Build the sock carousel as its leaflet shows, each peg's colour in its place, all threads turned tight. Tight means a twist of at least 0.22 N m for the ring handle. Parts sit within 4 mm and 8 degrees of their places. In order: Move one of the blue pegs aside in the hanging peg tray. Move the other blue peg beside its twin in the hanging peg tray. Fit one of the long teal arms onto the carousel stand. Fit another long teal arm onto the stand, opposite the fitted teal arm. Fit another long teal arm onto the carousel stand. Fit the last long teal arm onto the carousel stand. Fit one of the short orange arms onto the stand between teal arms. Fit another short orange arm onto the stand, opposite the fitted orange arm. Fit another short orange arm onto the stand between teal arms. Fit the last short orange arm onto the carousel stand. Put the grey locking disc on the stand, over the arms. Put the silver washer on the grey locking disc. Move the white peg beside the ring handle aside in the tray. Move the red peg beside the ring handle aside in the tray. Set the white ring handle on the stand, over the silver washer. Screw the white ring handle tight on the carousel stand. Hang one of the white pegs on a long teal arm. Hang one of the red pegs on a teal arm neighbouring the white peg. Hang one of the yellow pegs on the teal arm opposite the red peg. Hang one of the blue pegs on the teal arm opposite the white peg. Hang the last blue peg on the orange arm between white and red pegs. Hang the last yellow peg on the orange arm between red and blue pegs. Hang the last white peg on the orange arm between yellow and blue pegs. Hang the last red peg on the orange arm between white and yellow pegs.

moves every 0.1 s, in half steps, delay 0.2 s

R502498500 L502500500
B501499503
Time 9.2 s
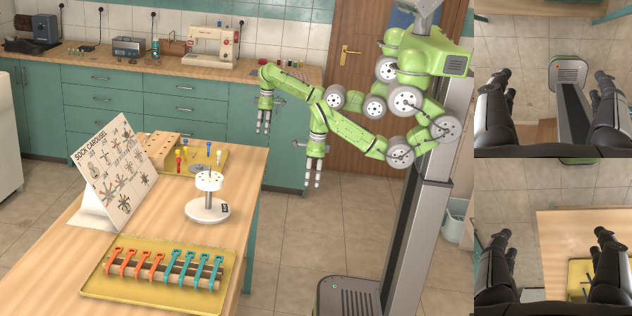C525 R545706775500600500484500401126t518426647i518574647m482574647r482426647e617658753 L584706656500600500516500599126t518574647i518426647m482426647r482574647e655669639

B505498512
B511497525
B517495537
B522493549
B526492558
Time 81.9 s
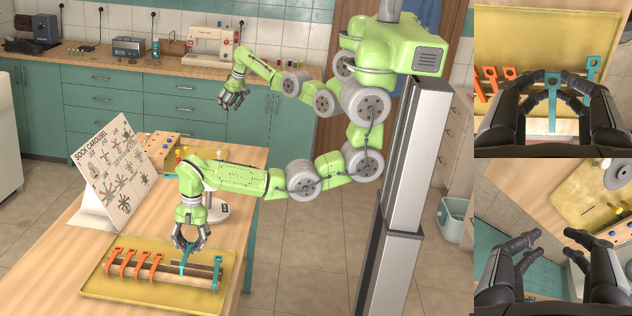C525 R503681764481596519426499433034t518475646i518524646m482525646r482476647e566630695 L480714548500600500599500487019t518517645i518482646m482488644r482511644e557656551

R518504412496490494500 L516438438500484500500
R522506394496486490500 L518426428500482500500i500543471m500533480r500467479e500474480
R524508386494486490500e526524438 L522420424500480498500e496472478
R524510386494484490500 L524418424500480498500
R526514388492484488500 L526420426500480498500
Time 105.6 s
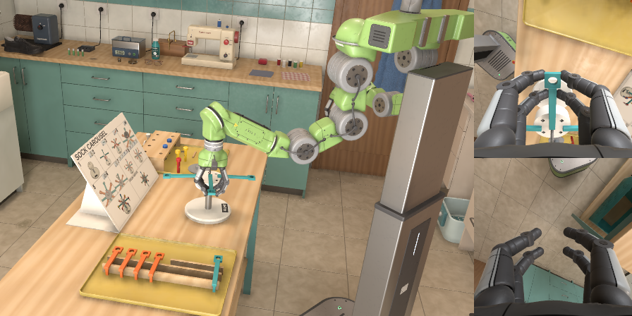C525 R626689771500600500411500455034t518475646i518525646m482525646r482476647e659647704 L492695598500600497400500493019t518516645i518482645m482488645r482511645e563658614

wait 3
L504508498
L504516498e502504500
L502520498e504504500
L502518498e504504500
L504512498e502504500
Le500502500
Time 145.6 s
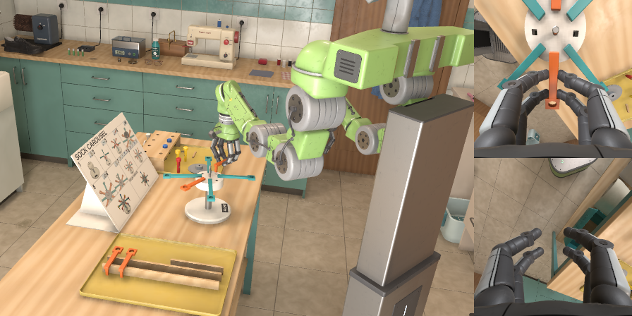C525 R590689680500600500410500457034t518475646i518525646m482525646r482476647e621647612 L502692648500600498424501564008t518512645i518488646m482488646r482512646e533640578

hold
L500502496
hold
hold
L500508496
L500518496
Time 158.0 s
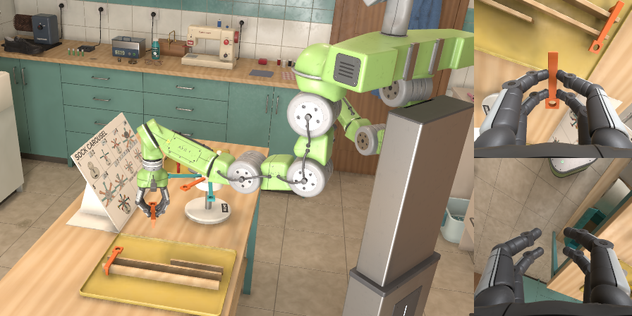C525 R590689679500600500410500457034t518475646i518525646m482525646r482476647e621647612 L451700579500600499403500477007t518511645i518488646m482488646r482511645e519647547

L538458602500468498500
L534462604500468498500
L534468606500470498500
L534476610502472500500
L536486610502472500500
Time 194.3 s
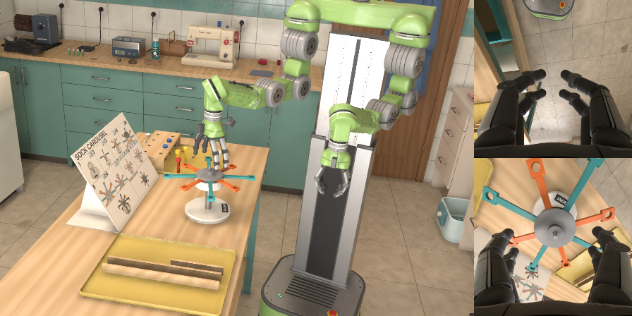C525 R488683636498600500552501415114t519435647i518566647m482566647r482434647e539638693 L590690600500600501595500468022t518519647i518481647m482481646r482519646e638641659

R468506584498570500500t500505500i500489500m500489500r500510500e500506540 Le498498498
R470512586498574500500t500505500i500489500m500489500r500511500
R472518586500574500500t500506500i500489498m500489499r500511499
R474518584502572500500t500507500i500488493m500489494r500511495
R476520584502572500500t500508500i500488488m500488489r500511490
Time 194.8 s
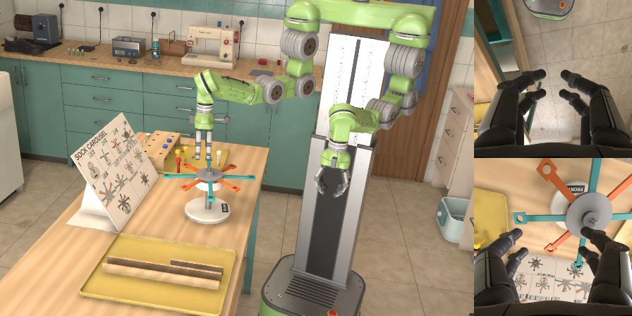C525 R480685656499600499495499400087t519445647i518549647m482549647r482450647e540638703 L589690601500600501595500468022t518519647i518481647m482481646r482519646e638641659

R480522582500572500500t500509498i500488486m500488485r500513485
R482524582500572500500t500509494i500489490m500489489r500511488
R482520582500572500500t500509491i500490495m500490494r500510493
R482520580500574500500t500509488i500490499m500490498r500510498
R484520578500572500500t500511489i500495499m500495499r500505499
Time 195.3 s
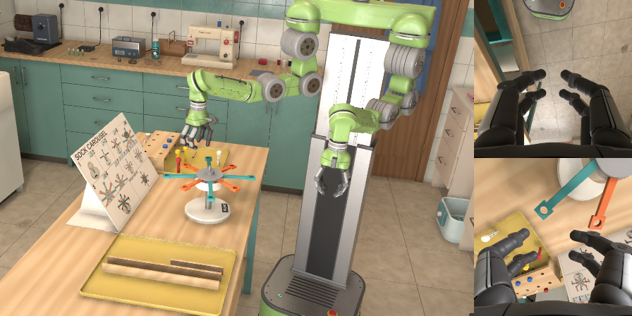C525 R473691678500600500434500425054t519459643i518529631m482530631r482470632e543639712 L589690601500600501595500468022t518519647i518481647m482481646r482519646e638641659

R484522578502572502500t500510493i500496500m500495500r500505500
R484522576502572502500t500508497r500503500
R484520576500574500500t500507499
R484520576500574500500t500504499i500497499m500498499r500502499
R484522576500572500500t500509496i500488494m500488494r500511494
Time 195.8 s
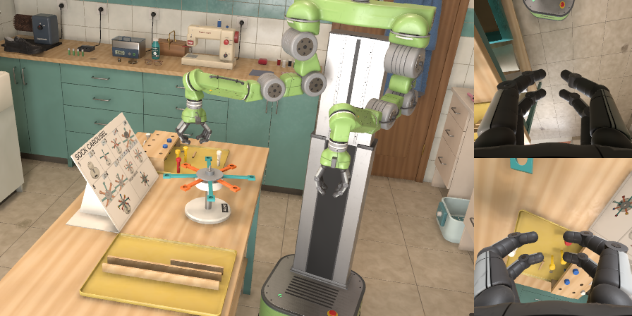C525 R468697698500600500401500483032t519474631i518522631m482522631r482478631e543640718 L589690601500600501595500468022t518519647i518481647m482481646r482519646e638641659

R484522578500572502500t500502500i500499500m500499500r500501500
R484520578502572502500t500504498i500493497m500493497r500507497
R484520578502572500500t500498502i500506503m500506503r500495503
R484520580500574500500
R486520582500574502500
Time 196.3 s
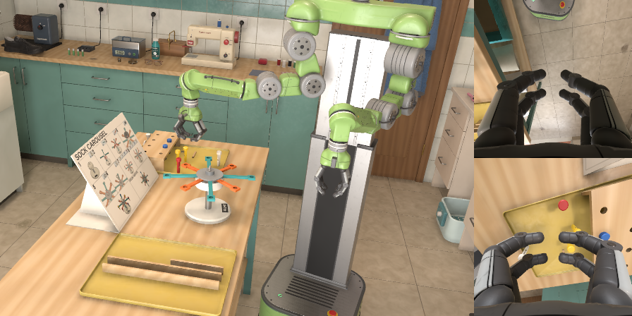C525 R464703718500600500412500548018t519481629i518515628m482515628r482484628e540640723 L589690601500600501595500468022t518519647i518481647m482481646r482519646e638641659

R488520582502572502500r500497501
R488520584502572502500
R490520586502572500500
R494520584502570500500
R496520582502566502500
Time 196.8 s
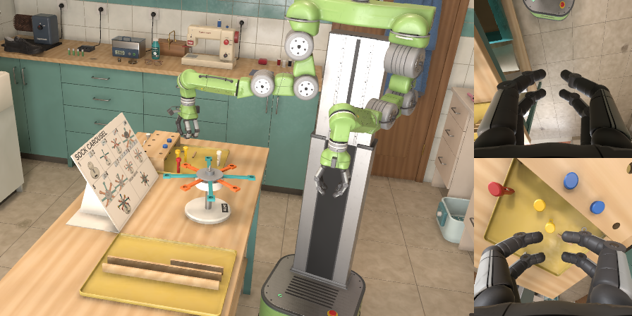C525 R459709740501600500462501593025t519479630i518520630m482521630r482479630e534640729 L589690601500600501595500468022t518519647i518481647m482481646r482519646e638641659

R498516568502556502500
R500510548500540502500
R500504528500522502500
R502500512
R502498502502502500500
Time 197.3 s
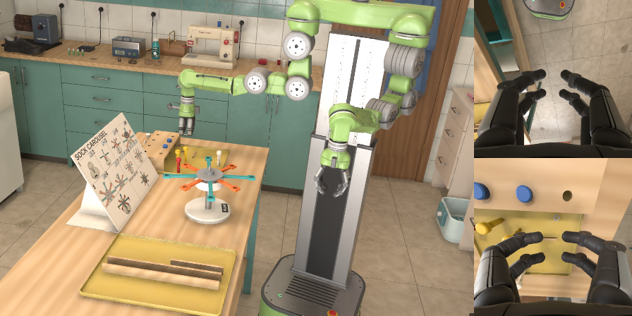C525 R458714758500600499511501599025t519479630i518521630m482521631r482479630e531640735 L589689601500600501595500468022t518519647i518481647m482481646r482519646e638641659

hold
hold
R502504502
R502512502
R500522502
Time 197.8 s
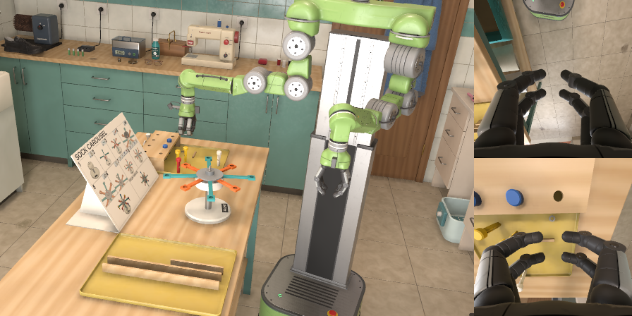C525 R458714758501600500513500599025t519479630i518521630m482521631r482479630e530640735 L589690601500600501595500468022t518519647i518481647m482481646r482519646e638641659

R500530500
R502534500
R502534502
R502534502
R504534500
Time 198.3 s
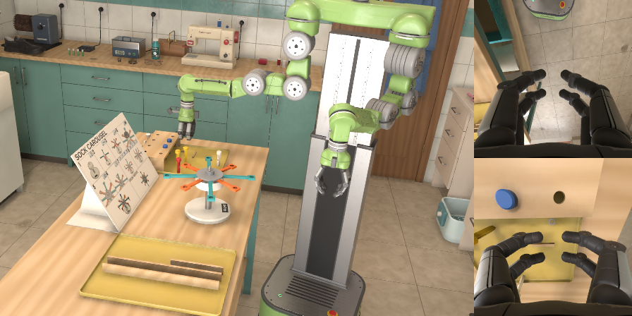C525 R458721758501600500513500599025t519479630i518521630m482521631r482479630e529643736 L589690601500600501595500468022t518519647i518481647m482481646r482519646e638641659

R504534500
R502534500
R502536502
R504534502
R502528502
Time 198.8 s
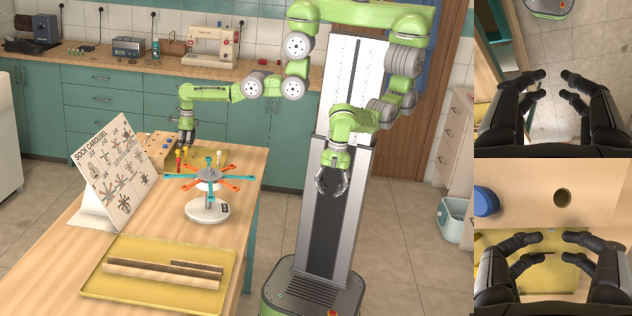C525 R458731758501600500513500599025t519479630i518521630m482521631r482479630e528647736 L589690601500600501595500468022t518519647i518481647m482481646r482519646e638641659

R502522500
R502514500
R502506500
hold
hold
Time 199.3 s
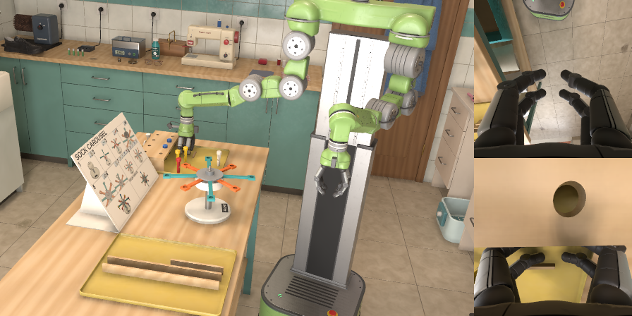C525 R458737758501600500513500599025t519479630i518520630m482521630r482479630e527649737 L589690601500600501595500468022t518519647i518481647m482481646r482519646e638641659

hold
Rt500506500i500496500m500495500r500505500
hold
Ri500495500
Rt500503500i500496500m500495500r500504500
Ri500496501r500504501
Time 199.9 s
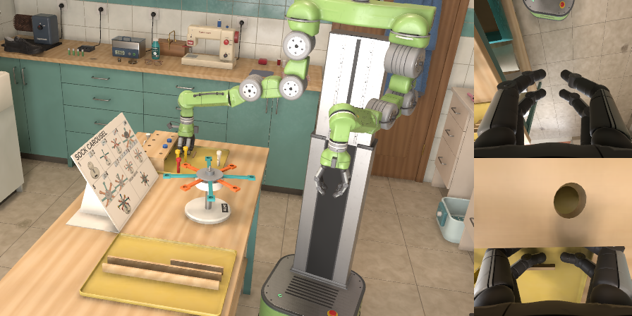C525 R457737758500600500513500599017t519484630i518517630m482517630r482483630e526649736 L589690601500600501595500468022t518519647i518481647m482481646r482519646e638641659

Rt500502501i500496501m500496501r500504501
Rt500503501i500496501m500496501r500504501
Rt500503500i500495500m500495500r500505500
Rt500499500i500500499m500495500r500505500
Rm500495500r500505500
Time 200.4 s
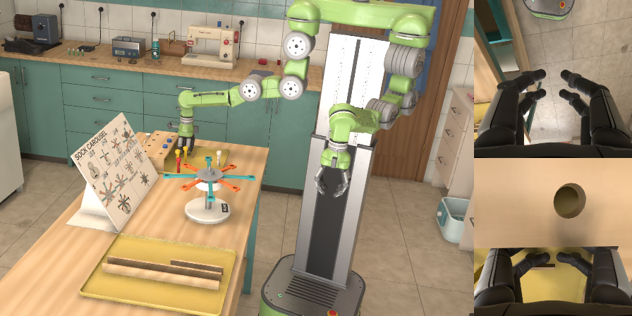C525 R457737758500600500513500599010t519487631i518513631m482511631r482488631e527649736 L590690601500600501595500468022t518519647i518481647m482481646r482519646e638641659

Rm500495500r500505500
Rt500502499i500497499m500499499r500501499
Rt500504498i500494498m500496497r500504497
Rt500505498i500494498
R506500500
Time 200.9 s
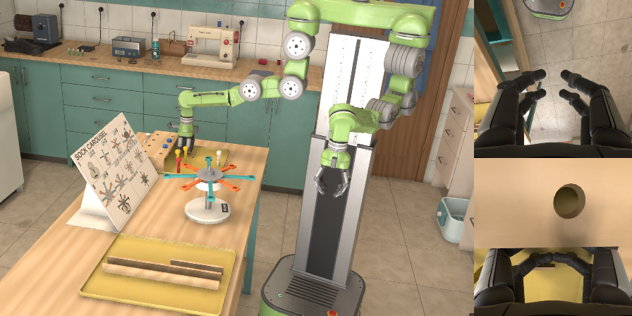C525 R457737758500600500513500599009t519487630i518512630m482507630r482493630e526649737 L589690601500600501595500468022t518519647i518481647m482481646r482519646e638641659

R506496500
R504492502e506506498
R502484502i500493497e506510498 Le500500500
R502478500
R502476500
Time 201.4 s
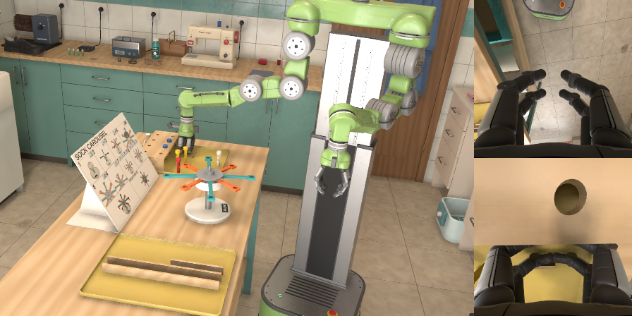C525 R458736758500600500513500599009t519488630i518513631m482506629r482494629e528650736 L589690601500600501595500468022t518519647i518481647m482481646r482519646e638642659

R502478500
R502478502
R504482502
R504486502
R502492500
